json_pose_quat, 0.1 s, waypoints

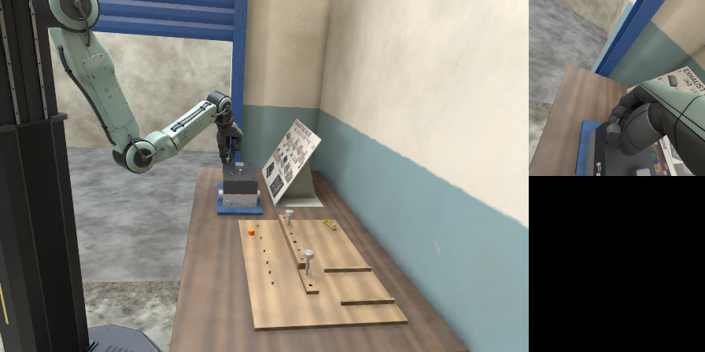R 306 521 942, -1 0 -100, 10 100 0, 15, tips 20 38 148, 31 71 150, 8 72 149, -13 52 67. Base. Camera 747 -782 1343, -20 92 -32, 97 23 7
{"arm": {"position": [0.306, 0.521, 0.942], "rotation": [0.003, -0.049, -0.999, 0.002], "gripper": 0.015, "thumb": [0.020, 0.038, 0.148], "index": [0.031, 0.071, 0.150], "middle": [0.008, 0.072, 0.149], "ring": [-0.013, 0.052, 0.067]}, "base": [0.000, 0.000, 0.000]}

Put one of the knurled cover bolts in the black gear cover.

{"arm": {"position": [0.305, 0.521, 0.942], "rotation": [0.000, -0.138, -0.990, 0.000], "gripper": 0.000, "thumb": [0.023, 0.054, 0.143], "index": [0.030, 0.063, 0.147], "middle": [0.007, 0.065, 0.147], "ring": [-0.013, 0.051, 0.068]}, "base": [0.000, 0.000, 0.001]}
